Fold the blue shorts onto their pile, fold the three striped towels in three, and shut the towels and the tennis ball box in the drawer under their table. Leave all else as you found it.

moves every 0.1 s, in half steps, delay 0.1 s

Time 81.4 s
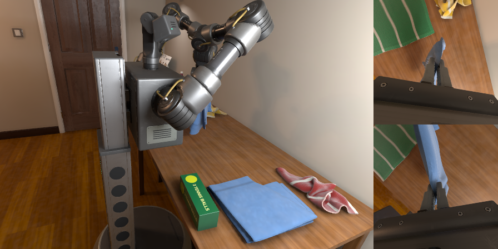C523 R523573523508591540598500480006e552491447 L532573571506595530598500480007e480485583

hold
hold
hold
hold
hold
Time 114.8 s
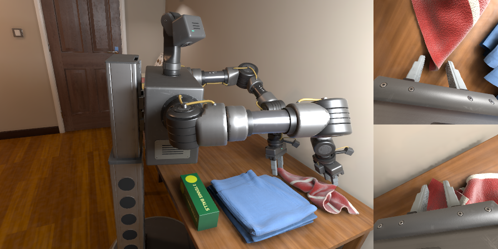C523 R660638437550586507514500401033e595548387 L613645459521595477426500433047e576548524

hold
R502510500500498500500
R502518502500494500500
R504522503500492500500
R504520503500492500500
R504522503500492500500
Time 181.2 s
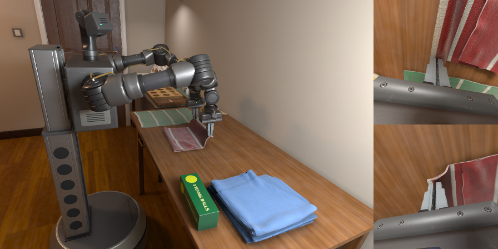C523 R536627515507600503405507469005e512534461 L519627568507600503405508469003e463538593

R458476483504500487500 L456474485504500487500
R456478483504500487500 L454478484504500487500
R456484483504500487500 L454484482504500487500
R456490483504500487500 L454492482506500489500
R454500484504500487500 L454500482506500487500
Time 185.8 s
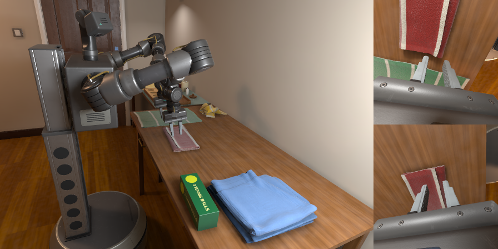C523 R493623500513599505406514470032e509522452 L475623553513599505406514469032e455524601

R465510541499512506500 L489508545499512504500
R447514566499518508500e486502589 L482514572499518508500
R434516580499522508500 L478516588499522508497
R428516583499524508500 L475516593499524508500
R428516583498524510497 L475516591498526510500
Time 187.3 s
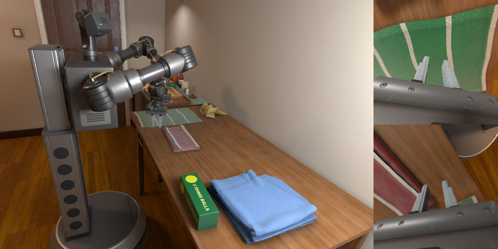C523 R463631537500600500400500506029e497530496 L466631593500600500400500506029e434530636

R500500500500502500500 B500500522
B500500539
L497500504 B500500552
B500500561
R498498502500498500500 L496500501 B500500567
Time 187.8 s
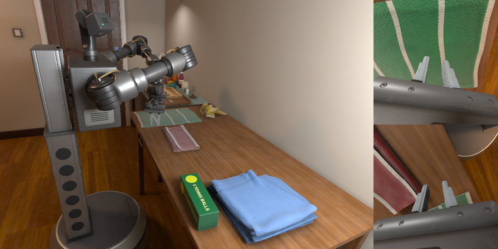C523 R459631545499600500400499496029e497530509 L455631602500600500400500495029e419530640

L498500500500498500500 B500500569
B500500567
B500500562
L500500498 B500500552
B500500540
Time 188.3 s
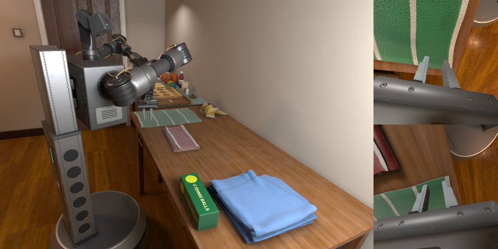C523 R443631565499600500405499468029e490530542 L424631618500600500405500467029e377531646

B500500525
B500500510
R503500496 L504500499500502500500
hold
hold
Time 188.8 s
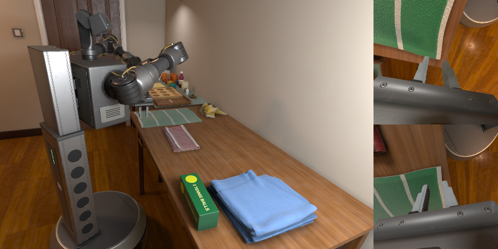C523 R439631568499600500408499462029e488530547 L417631621500600500407500462029e371531645

R500500500
hold
hold
R502510498500502500500 L502510498500498500500
R503522496500504500500 L502520498500494500500
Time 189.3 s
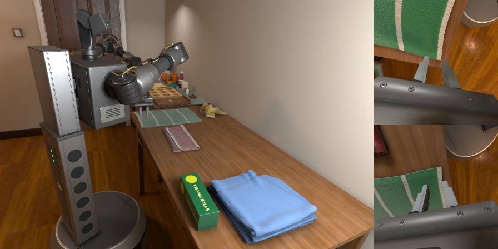C523 R440631568499600500407499462029e488531547 L418631621500600500407500462029e371531645

R503534494500506500500 L502532500500492500500
R503540496500508500500 L502540500500492500500
R502544498 L500544500500494500500
R502544498500504498500 L502542500500496500500
R500534498 L502534500
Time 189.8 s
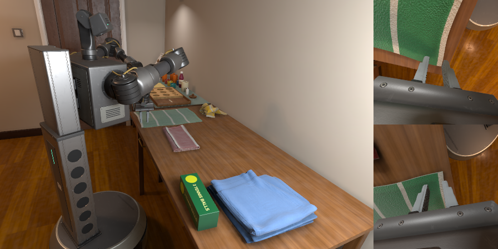C523 R440641567500600500406499467029e489540549 L418641621500600500410500457029e374539647

R500524500500500500500 L500526498
R500514500 L500514498
L500504500
hold
hold
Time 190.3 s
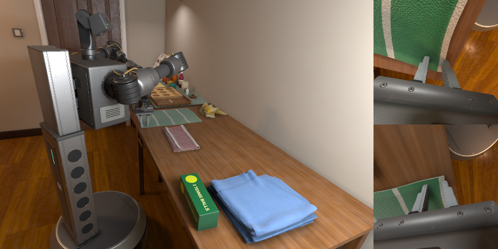C523 R440645567500600500406500467029e489542550 L418645620500600500410500456029e375542647

R502504500500500500495 L500504500500500500495
R504504501500500500490 L502504502500500500490
R506504503 L504504503
R506504503500500502490 L504504503500500502490
L504504503
R504504501500500500496 L504504503500498500497
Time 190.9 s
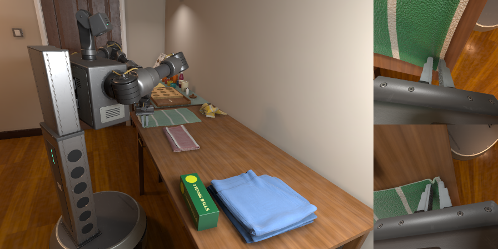C523 R441645568499600500406500467014e490543549 L419645621500600500410500456013e375542647

R506504501 L506504503
R506504501498500500497 L505504505500500500496
R508504503
L504504503
R506502501 L505504505
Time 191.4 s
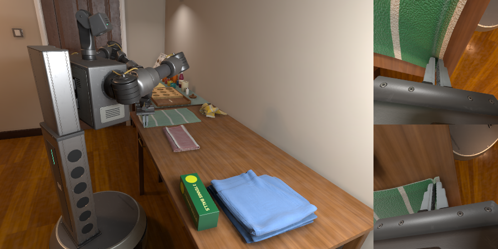C523 R442645568499600500406499467006e490543549 L420645621500600500410500456005e376542646

R508502501
R506504501500500500495 L504504503
hold
hold
hold
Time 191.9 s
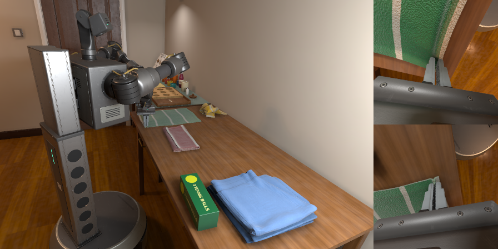C523 R442645568499600500406499467003e491542548 L420645621500600500410500456005e376542646

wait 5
R504492501500498498500 L504492503
R506478501e499474496 L506478503500502500500
R510462502500496500500e504462488 L509464506500502500495
R513454504500494500500e509458483 L511454506500502500500
R519452505 L517450507500502500500
R523454508 L523452508500502500500
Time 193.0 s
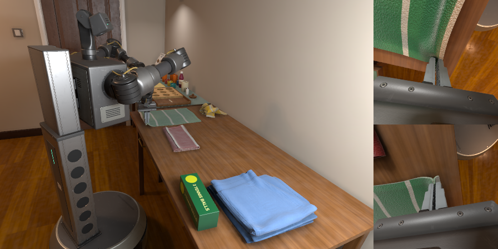C523 R445637569500600501407500464003e492534545 L423637622500600500410500457003e375535645

R529456511498500500500 L531456511500502500500e512464486
R533460511 L532460513500502500500
R535466512500500502500 L534466514500502502500
R536470514 L538470514500502502500
R540472515497500504500 L540474517499504504500
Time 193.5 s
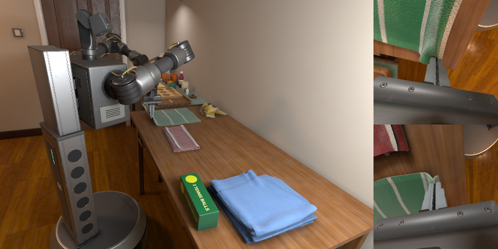C523 R452627572499600500407499464003e496527540 L430627625500600499409499459003e378529642

R544474517497500504500 L543474519499504504500
R546480518497500504500 L545478520499502504500
R548486518 L546484518499502504500
R546492518497500504500e517496483 L546494518499502506500
R546500516497500506500e517500484 L544502517499502506500
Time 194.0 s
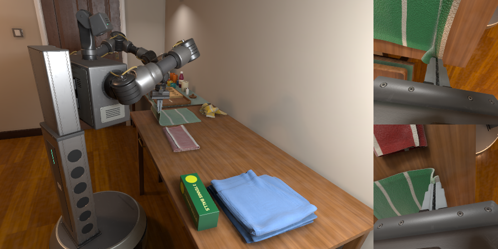C523 R464621576496600498407496464003e502525534 L442620629496600498408496462003e388526637

R546510518499500506500 L546508518497502506500
R546516518499500506500 L546514518497502506500
R546522518497500506500 L546522518497502506500
R544526515497500508500 L541526519499502508500
R538528514497500506500 L538528516499502506500
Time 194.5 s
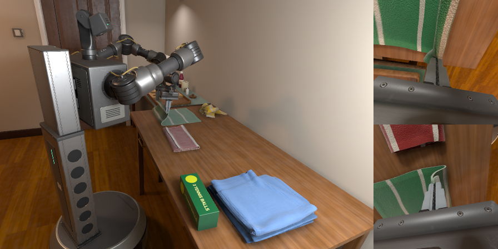C523 R476623581490599496407489465003e506528531 L454623634490599496408489463003e403531628

R537528512497500504500 L534530514499502504500
R531532511497500504500 L531534511499500504500
R527538510 L526538512499500504500
R525544510500500502500 L524544512499500504500
R523546508499500504500 L523546510
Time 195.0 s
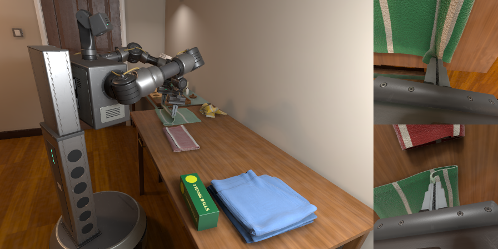C523 R485632584486599494408485465003e508535532 L463632637485599494408484464003e417542618

R515540505 L517540507500500502500
R510530504e497516508 L510528504
R504514501 L504514503
R500504500 L500504502
hold
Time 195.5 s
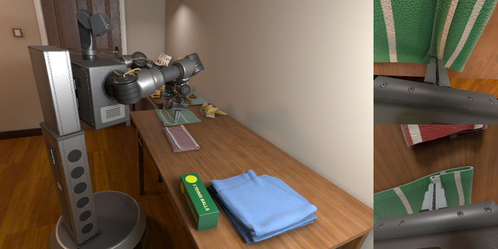C523 R489641585484599494408483465003e508542534 L467641639484598494408483464003e424553611

hold
R491488494 L490490496
R477476490 L477476492
R464464486501498496500 L465462488503500496500
R456456483 L456456485
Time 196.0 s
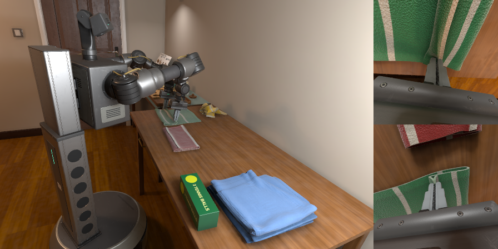C523 R486638584484599495408483465003e508538533 L465638638484599494408483464003e418546618

R453456480501500496500 L452454482501500494500
R453460480501500494500 L451458480501500494500
R451464480503500492500 L449460479503500492500
R449466479503500492500 L449464479503500492500
R456474483501500494500e481470505 L456472483503500494500
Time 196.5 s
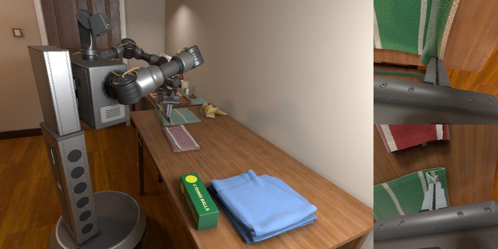C523 R474627580490599497407490464003e506530532 L452627633491600497407490464003e399533632

R468482487501500496500 L466480486503500496500
R485492493 L483490493
R496498497
L500500500
hold
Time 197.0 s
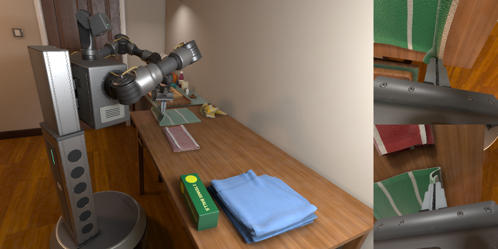C523 R468624578493600498407493464003e504527533 L446624631493600498407493464003e394530635

hold
hold
hold
hold
hold
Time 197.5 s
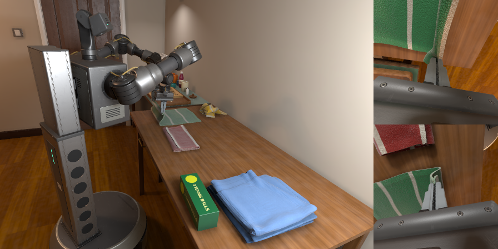C523 R468624578493600498407492464003e504527533 L446624631493600498407493464003e394530635

hold
hold
hold
hold
R512504502 L512504504500500502500
R525510508497500504500 L525510510497500504500
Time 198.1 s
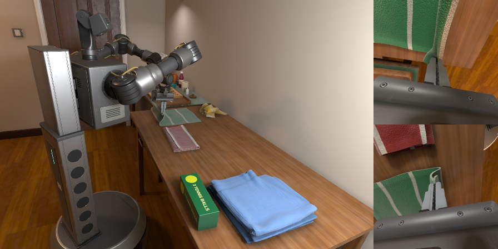C523 R468624578493600498407492464003e504527533 L447624631493600497407492464003e395530634

R539520512497500508500 L538520516497500508500
R544528515496500510500 L543528519496500510500
R542534513496498510500 L541534519496500510500
R537536512494498509500 L536538516498500510500
R533542511494500509500 L530542513498500510500
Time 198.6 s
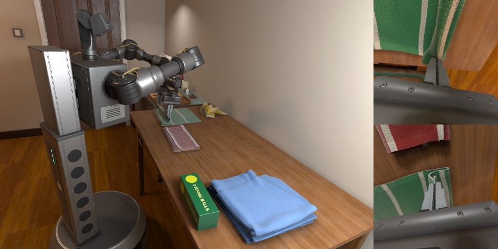C523 R479631581484599494408483464003e508535532 L457632635484599493408483464003e411540624

R529546511497500508500 L526546512499502508500
R521542507497500508500 L523540510499502506500
R513532504 L515530507499500506500
R506516501500500502500 L506516503
hold
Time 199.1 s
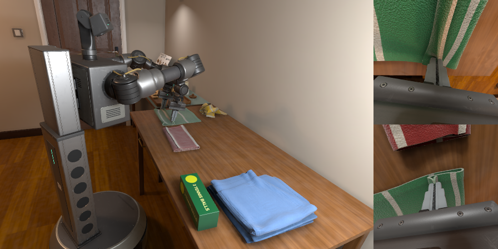C523 R484641583479597492409478465003e509543534 L462641637479597492409477465003e423552613

hold
hold
R504500501500500498510 L504498503500500498510
R508498503501500494519 L509496506503500494519
R510496504501500494500 L511496506503500492500
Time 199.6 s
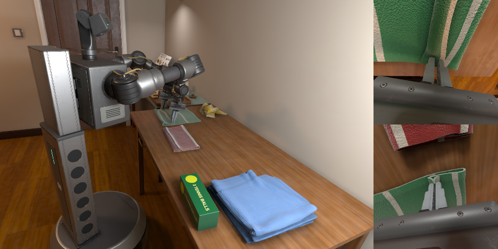C523 R485640583481598493409480465013e509542533 L463640638481598493409479464021e422551614

R508496503503500494500 L510496504503500494500
R506498503
L502498498500500498500
hold
hold
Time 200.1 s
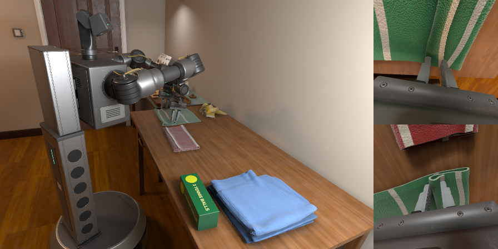C523 R486640584483598494408482465022e509542533 L465640638484598494408483464022e421550616

hold
hold
R517498507503500492504 L517500507503500492504
R535496512507500483507e491484505 L534498514507500485507
R544488513507500479500e492474501 L544488513507500481500
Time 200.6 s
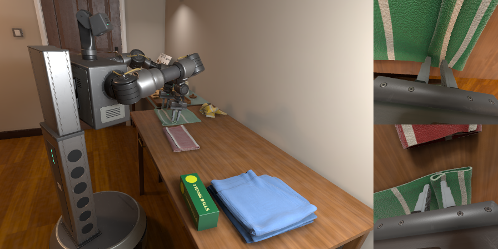C523 R489640585487599496407486465028e509541533 L467640639487599495408487464022e421550616

R547476510507500481500 L549476508507500481500
R541466497506500487500 L544466493506500487500
R536462479503500492500 L534462475503500492500
R530470462 L529468458
R525480456 L524480451
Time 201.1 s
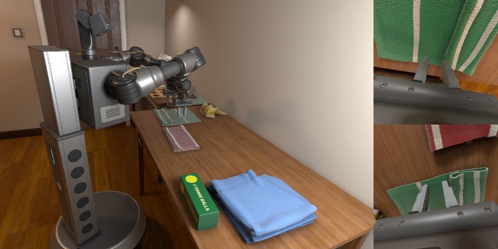C523 R499632583499600500407500464029e509534530 L478632637500600500407499464029e420546615

R519490457 L522492455
R516496466 L516496464
R507500479 L507498479
hold
hold
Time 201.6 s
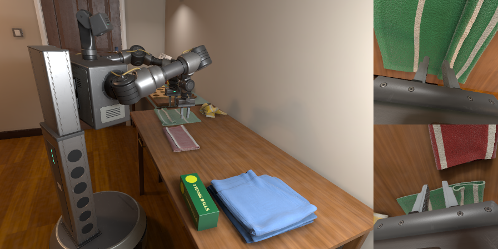C523 R503631574499600500407499464029e515531521 L482630627499600500407499464029e423544611

hold
B501500500
B509500500
B523500500
L503504505500500500500 B537500501
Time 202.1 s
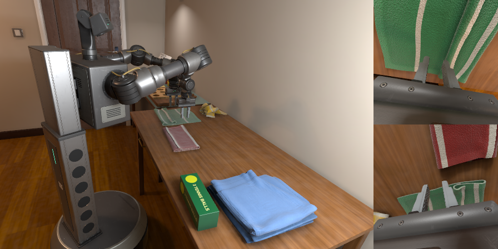C523 R504630576500600500407500464029e516531523 L483630629500600500407500464029e424544612

B547500501
B552500501
B552500501
L498498498 B544500501
B532500500
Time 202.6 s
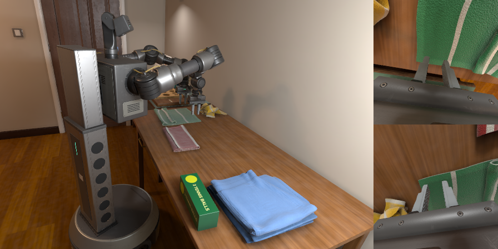C523 R523631596499600500407499464029e533531541 L501631650499600500407499463029e440544631

B516500500
hold
hold
hold
hold
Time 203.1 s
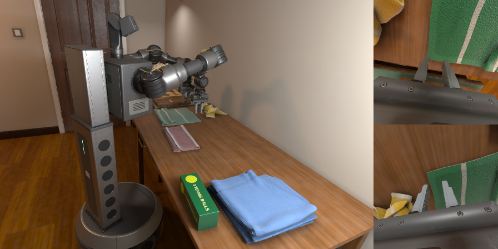C523 R526630600500600500407500464029e539531548 L505630653500600500407500463029e446544637

hold
hold
hold
hold
hold
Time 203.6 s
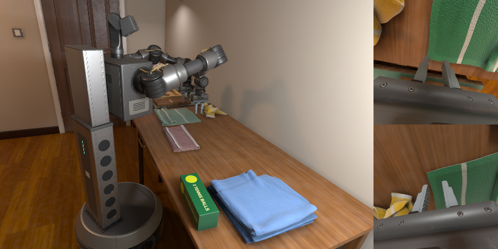C523 R527630601499600500407499464029e539531548 L505630654500600500407500463029e446544637

hold
R480500497500500500497 L485500490500500500497
R459498491500500500493 L467500476500500500493
R437498486 L449498467
R424498484500500500494 L438498459500500500495
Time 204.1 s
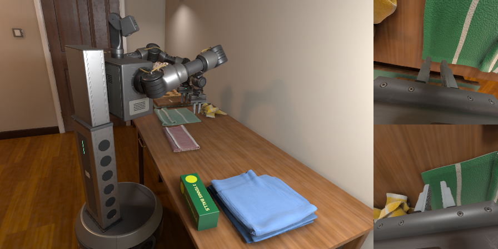C523 R519630599499600500407499464022e538531549 L499631650500600500407500463022e440540644

R418500481 L434498457
R418502479500500500496e478494523 L434500459500502500495
R419502477 L431502460
R419500477500500500497 L429502460
R417502472 L426502460
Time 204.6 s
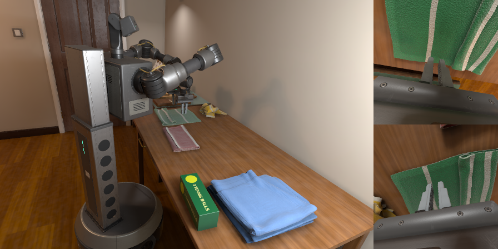C523 R497631594500600500407500464008e533530555 L481631639500600501407501464012e427537656

R414506468 L421504461498500502496
R412510467e457502542 L419510462
R418514470 L425516465
R439526478 L441528474
R462538486500500500503 L464538484
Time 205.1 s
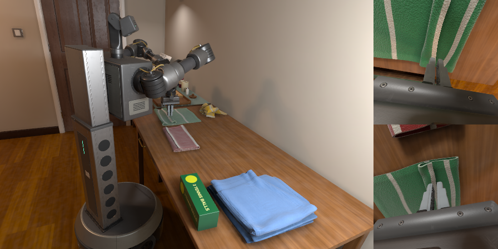C523 R476634587500600500407500464008e523532565 L461634630500600500407500464005e417538663

R483546493500500500503 L485546492
R494544497500500502503 L495544495500500500504
R498528498500500502496 L498528498500500500504
R500510500 L500510500
hold
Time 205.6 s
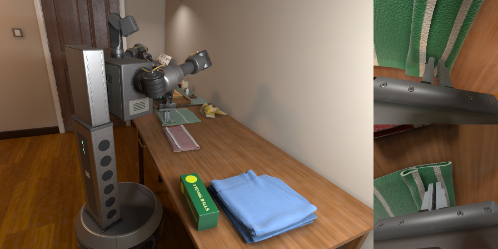C523 R474643586499600500407500464004e522540569 L459643629500600500407500464009e418545664

R500500500500500500497 L500500500500500500497
hold
R502500500500500500507
hold
R500498498 L498498500500500500505
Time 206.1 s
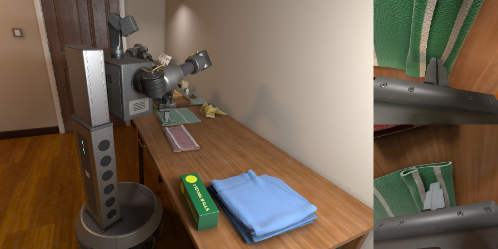C523 R474643586499600500407500464000e522540569 L459643629500600500407500464001e418545664

hold
R502500500500500500497 L502500500
R515500507 L513500504
R529500511 L527500510
R534500514500500500507 L532500513
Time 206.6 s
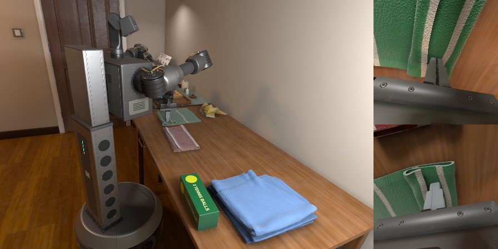C523 R477643587499600500407500464000e524540567 L461643630500600500407500464003e419545663

R536500514 L533500511
R534500514 L533500511
R534500514 L532500513
R534500514500500498497e512492488 L532500513
R534500514e512492488 L534500514
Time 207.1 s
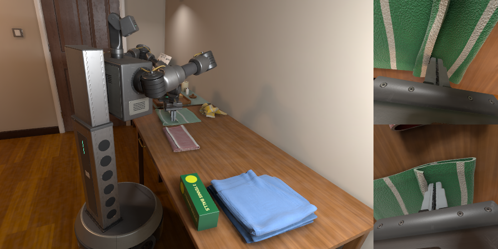C523 R486643591500600500407500464004e529540563 L470643634500600500407499464003e424545660

R534498514500500500500e514496486 L532498513
R535498512500500500507e514498486 L532496513
R535496510e512494486 L534494516
R531492509500500500500 L530494517
R519494505 L518494511
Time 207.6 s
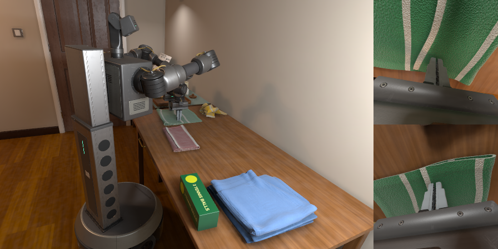C523 R495642593500600500407500464004e532538560 L478642637499600500407499464003e427545658

hold
hold
hold
hold
hold
R513488504500500500506 L511490508500500500507
